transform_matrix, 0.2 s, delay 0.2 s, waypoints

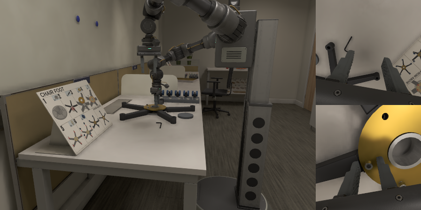R 529 -203 53, 0 -1 -100, 6 100 -1, 30. L 451 280 332, 0 0 -100, 89 46 0, 50. Base. Camera 142 1365 429, 23 -94 -24, -97 -24 0
right matrix: -0.998 0.057 -0.003 0.529 0.057 0.998 -0.007 -0.203 0.003 -0.007 -1.000 0.053; gripper: 0.030
left matrix: -0.456 0.890 0.000 0.451 0.890 0.456 0.001 0.280 0.001 0.001 -1.000 0.332; gripper: 0.050
base: 0.000 0.000 0.000

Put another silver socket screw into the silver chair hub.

right matrix: -0.998 0.056 -0.002 0.529 0.056 0.998 -0.006 -0.203 0.002 -0.006 -1.000 0.059
left matrix: -0.456 0.890 0.001 0.450 0.890 0.456 0.001 0.280 0.001 0.001 -1.000 0.332
base: 0.000 0.000 0.001
